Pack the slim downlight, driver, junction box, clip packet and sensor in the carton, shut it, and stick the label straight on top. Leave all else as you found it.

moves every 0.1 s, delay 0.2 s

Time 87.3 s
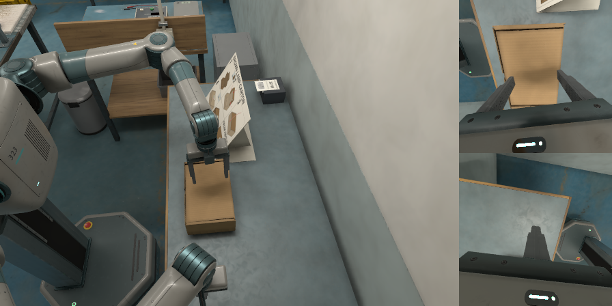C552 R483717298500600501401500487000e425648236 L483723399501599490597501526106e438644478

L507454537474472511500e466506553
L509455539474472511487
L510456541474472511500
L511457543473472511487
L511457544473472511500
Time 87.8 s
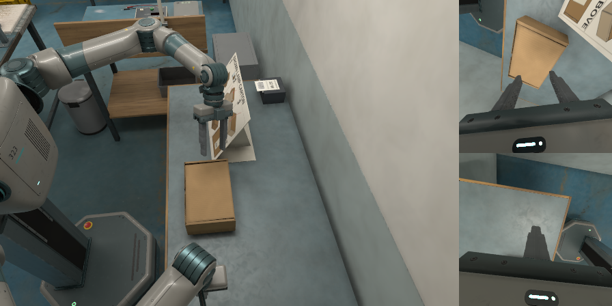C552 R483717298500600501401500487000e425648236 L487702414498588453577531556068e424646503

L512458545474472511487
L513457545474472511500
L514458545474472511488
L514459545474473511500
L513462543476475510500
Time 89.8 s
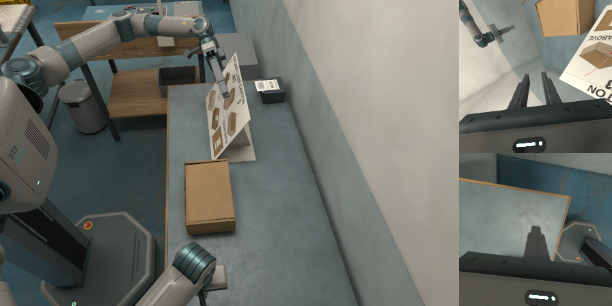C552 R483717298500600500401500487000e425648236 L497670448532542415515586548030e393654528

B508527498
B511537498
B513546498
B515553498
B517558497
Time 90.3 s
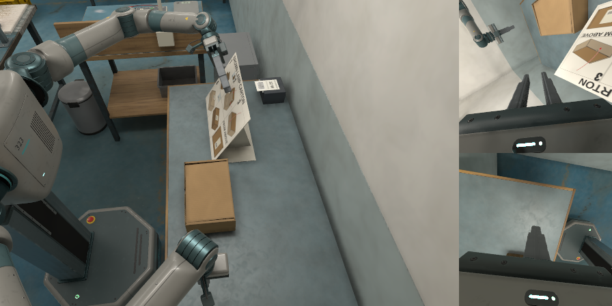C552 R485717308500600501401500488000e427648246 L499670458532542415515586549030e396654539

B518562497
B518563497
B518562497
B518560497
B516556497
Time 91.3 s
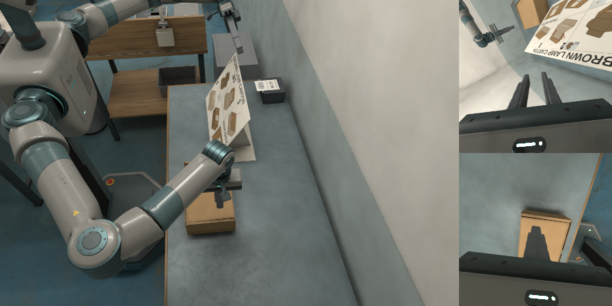C552 R493716368500600500401500490000e434648306 L510671518530542414516587548030e409654599

hold
hold
hold
hold
hold
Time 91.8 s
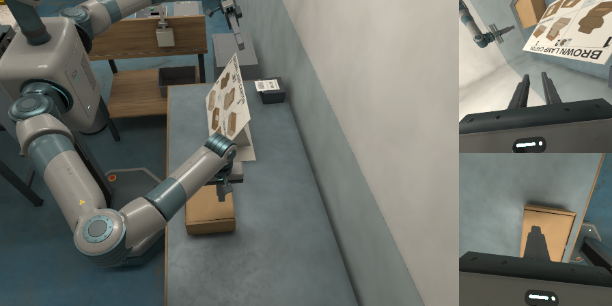C552 R494717372500600500400500490000e434648311 L511670521530542414516586548030e410654605

hold
hold
hold
L507510511497496501500
L515522524494493503500
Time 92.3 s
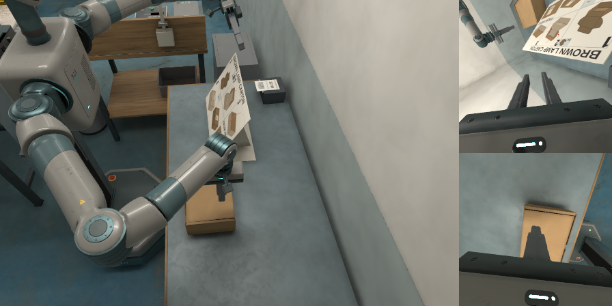C552 R494717372500600500401500490000e434648311 L512671522530542414516586548030e410654605

L523534535490489505500
L526539539489488505500
L526544539488487505500
L524546539488486505500
L519550537488486506500
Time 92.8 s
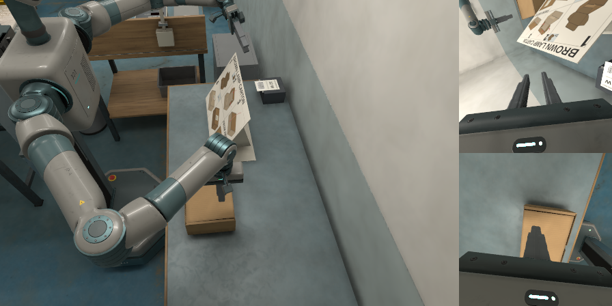C552 R494717372500600500401500490000e434648311 L518680531537535414507591541030e409661604

L513552535488486506500
L507555531489486506500
L503557528489485505500
L500559524489485505500
L498561520488486506500
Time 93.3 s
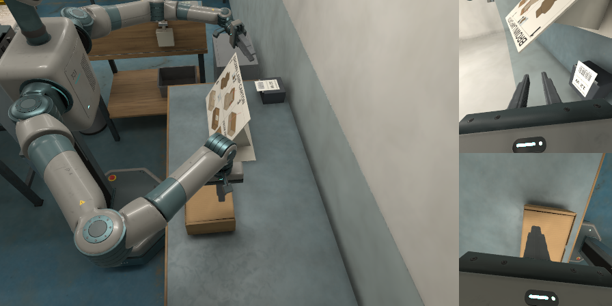C552 R494717372500600500401500490000e434648311 L526702547551524417493597523030e407675603

L497561516488487506500
L498559512489487505500
L501551506492490504500
L504540500495493502500
L504524498497496501500
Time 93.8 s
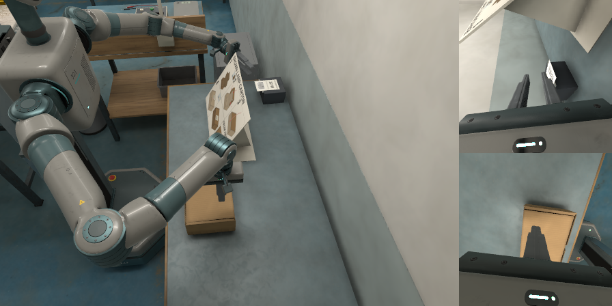C552 R494717372500600500401500490000e434648311 L526728556566515426482598504030e400692599

hold
hold
hold
hold
hold
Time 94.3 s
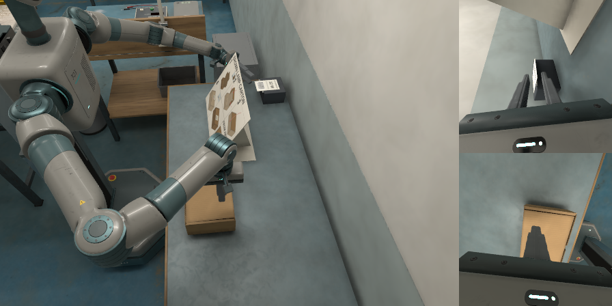C552 R494717372500600500401500490000e434648311 L527739556570512430480598497030e401699594

L508501490
L516503482
L519503478
L516502483501500501500
L510501489
L505500494
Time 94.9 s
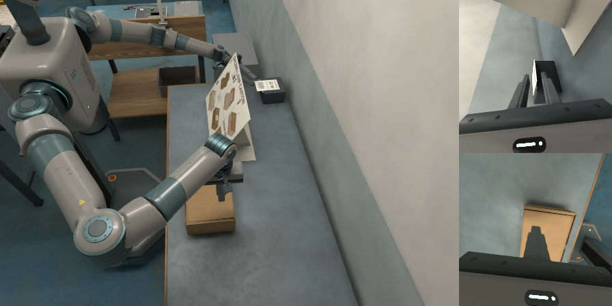C552 R494717372500600500401500490000e434648311 L532740552570512430480598497030e405701590

hold
L500499499
hold
L499499499500500500470
hold
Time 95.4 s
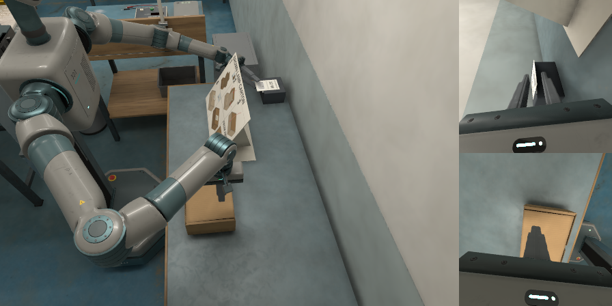C552 R494717372500600500401500490000e434648311 L535741549570514430479598498030e408701588

hold
hold
L498501500500500501500e502497501
L497496499
L494486499
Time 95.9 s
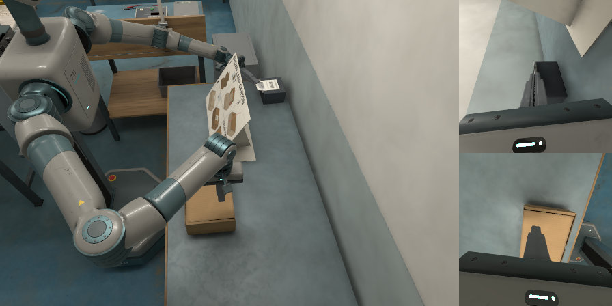C552 R494717372500600500401500490000e434648311 L535739549570512430480598497000e408701588

L489474499
L487471499
L490480500
L496491499
hold
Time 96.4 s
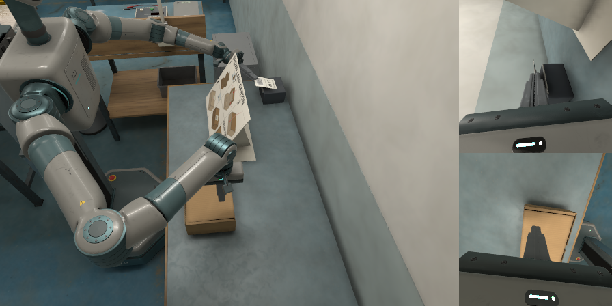C552 R494717372500600500401500490000e434648311 L532732548570513430479598498000e404696594

hold
hold
hold
hold
hold
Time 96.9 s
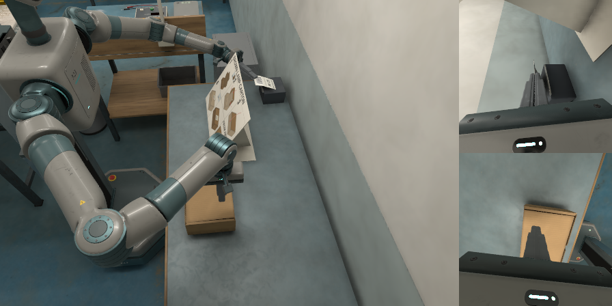C552 R494717372500600500401500490000e434648311 L532731548570513430479598498000e403695595

L499499501
hold
hold
hold
L498478499
L498458498
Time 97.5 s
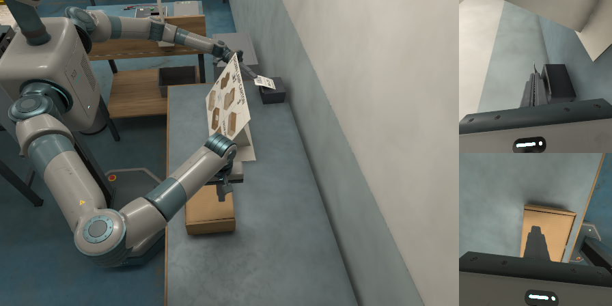C552 R494717372500600500401500490000e434648311 L532731548570513430479598498000e403695595

L497441496
L495437493
L494434490
L493434486
L491435481500501500500
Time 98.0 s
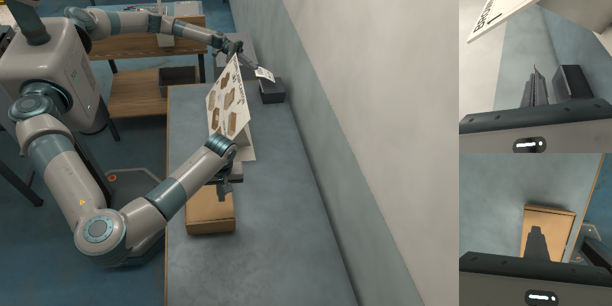C552 R494717372500600500401500490000e434648311 L531715547570513430479598498000e401686601

L489438475501501500500
L486442468
L483448461
L480455455500501501500
L477462451
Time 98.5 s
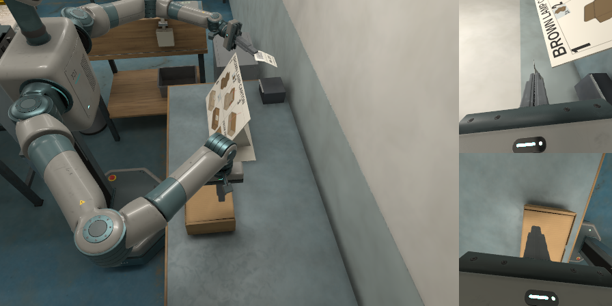C552 R494717372500600500401500490000e434648311 L528688538570514430479598499000e399670608

L475469448
L474475445501501500500
L473480443
L472485442
L471490443
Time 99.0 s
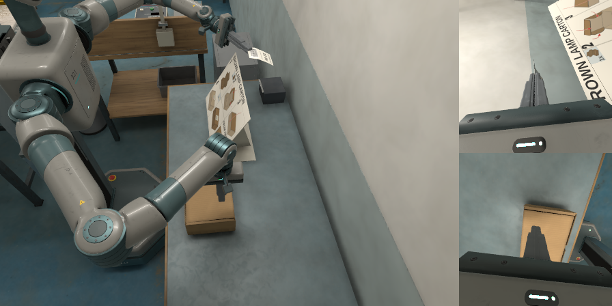C552 R494717372500600500401500490000e434648311 L519673517569515430478597499000e400654610

L470493443501500501500
L471496444
L471499443501501501500
L470502443
L470503443
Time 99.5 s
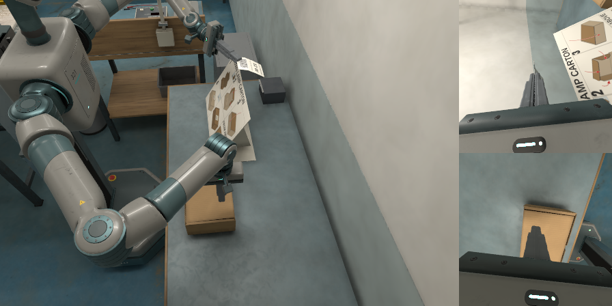C552 R494717372500600500401500490000e434648311 L508668492569516429478597500000e410634604

L470505444
L470507444
L471511444
L472514444e545508451
L474520445e545515447
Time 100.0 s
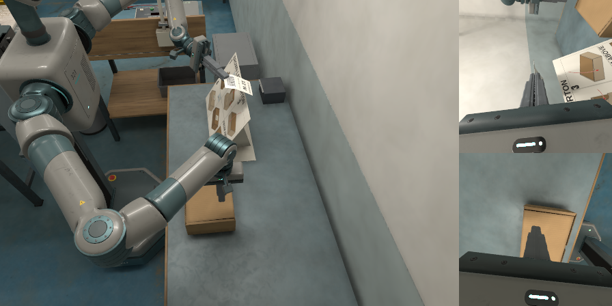C552 R494717372500600500401500490000e434648311 L496670468568517429477597500000e426627591

L475524446499501499500e543523444
L476528447e540530443
L477531448e536537440
L478535450499500499500e532541442
L480539451e526547441
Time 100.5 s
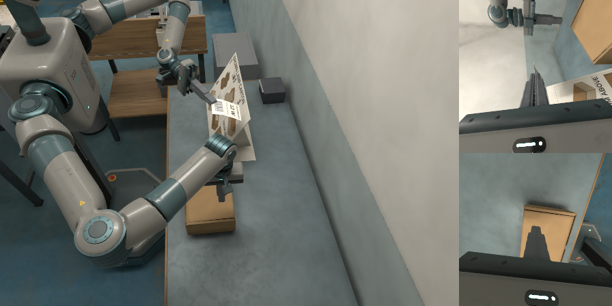C552 R494717372500600500401500490000e434648311 L486679443568516428477597500000e445634569

L481541452e520551442
L482543453499500499500e515551444
L483544454e509552445
L484545455e504551447
L484546456e500549450
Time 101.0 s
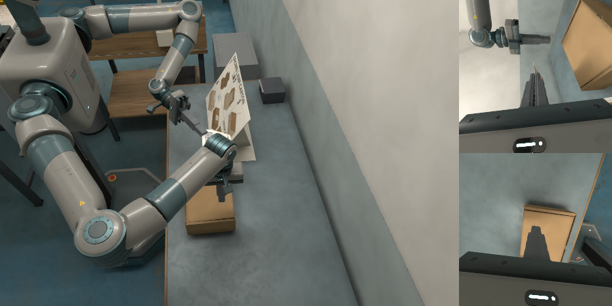C552 R494717372500600500401500490000e434648311 L478696421568515428478598499000e457653544

R499500504 L484547457499501499500e496547452
R498507516 L485547459
R496515529 L486545461
R495521539 L489541468e488538464
R495524542 L491535475e489530472
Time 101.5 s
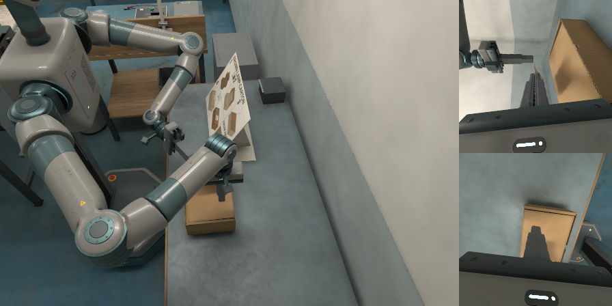C552 R494717373500600501401500490000e435649312 L472717402568513428480598498000e457675522

R496528536 L494528486e492520482
R496530527 L496520493
R497522515 L498512499
R498511507
L498501501
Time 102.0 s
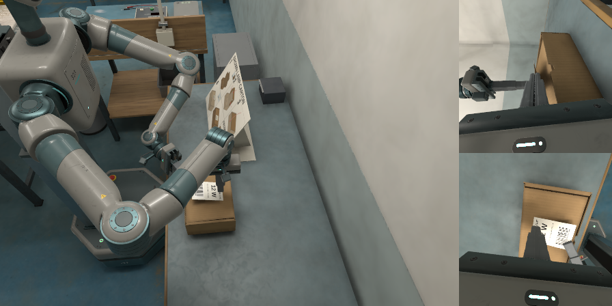C552 R493727387500600500401500490000e443654320 L469731392568512428480598498000e453688511

hold
hold
hold
hold
hold
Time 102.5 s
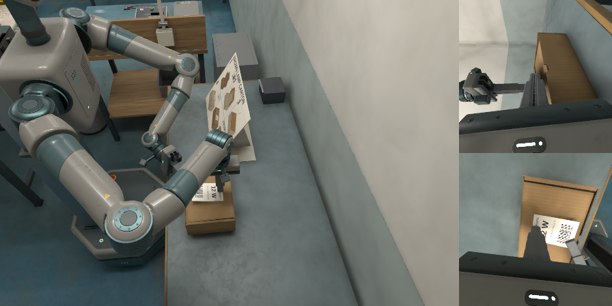C552 R492732390500600500401500490000e444656321 L469733391568513428480598498000e453689511

L500499501
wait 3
L500499499500499500500
R499500501 L500499497
R499505501
R499511501499499500500
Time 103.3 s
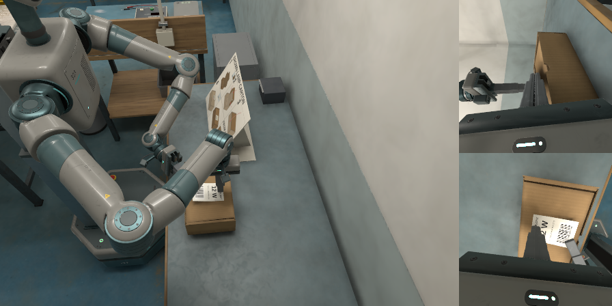C552 R492732390500600500401500490000e444656321 L469733391568513428480598498000e453689511

R499513501
R499512501
R499510500
R499508500
hold
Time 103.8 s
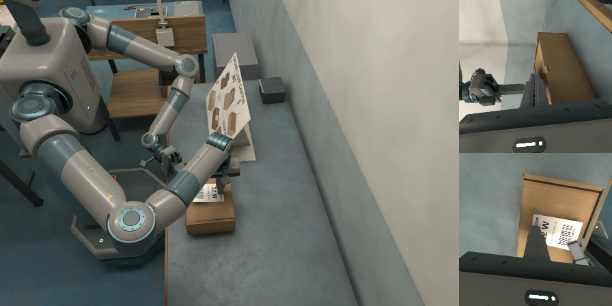C552 R492737390500600500401500489000e444658321 L470733391568513428479598498000e453689510

R499505500
hold
hold
L499497501500500500513
L497495501
L485494500
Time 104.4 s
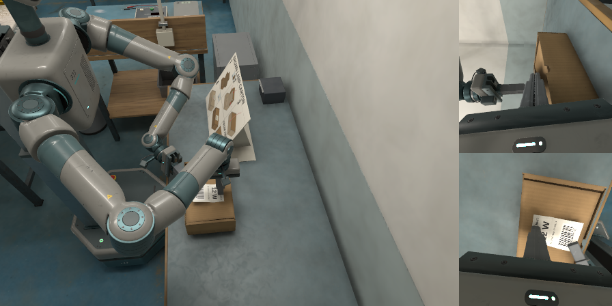C552 R492737390500600500401500489000e444658321 L470733391568513428480598498000e453689510

L469494498500500501500e496507491
L456496496499500506500e494512488
L452502494498500511500e492515487
L465518488498500516500e489520488
R497505500 L482531481498500518500e489520489
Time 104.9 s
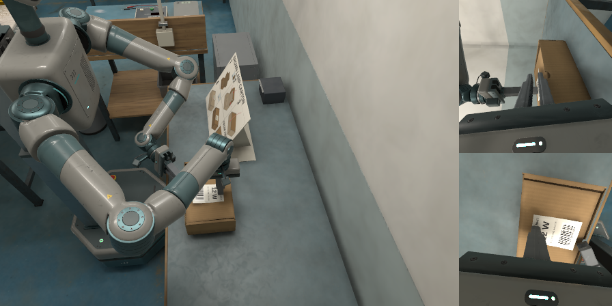C552 R492737390500600500401500489000e444658321 L461732390568514428477597498013e452691508

R491505499 L500528485499500513500e493512494
R483505499 L509516492499500507500e499502500
R476505498 L508504499
R472506498
R470506498
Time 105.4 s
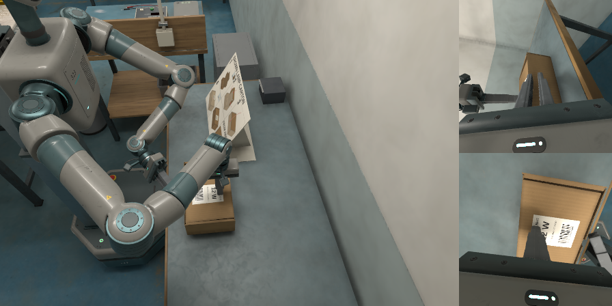C552 R491737390501600500401501489000e443658320 L455741384564526428459591495013e448697504

R471506497
R471506498
R470505498
R470505497
R470505497
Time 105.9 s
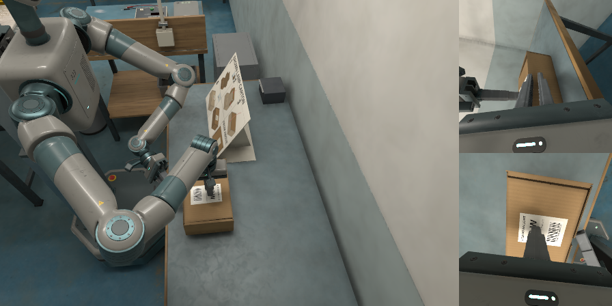C552 R483737389502600500401502489000e439659316 L455741384564526427458591495013e448697504

R471505498e492500493
R472505498e493499494
R478505499
hold
hold
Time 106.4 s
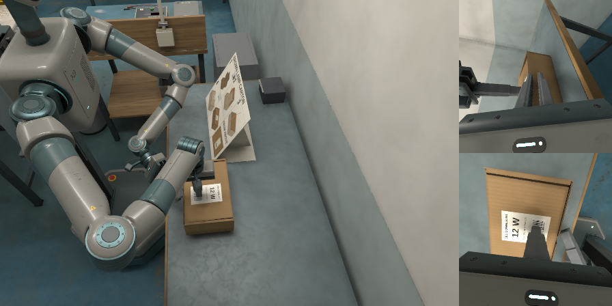C552 R472738388502600500401502489000e434658312 L455741384564526427458591495013e448697504

hold
hold
hold
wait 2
R497488500499500501500 L489499500
R499471500500500500538 L474497498500500500525
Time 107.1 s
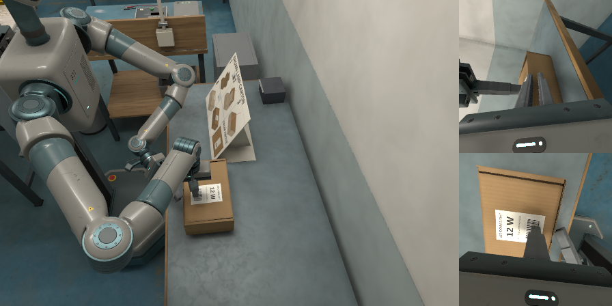C552 R469738387501600500401501489000e434658311 L455741384564526427458591495013e448697504

R501450501500500499500 L454489496e490513482
R500441501 L445480496e486518480
R499455502 L457482498e487516485
R499476501
hold
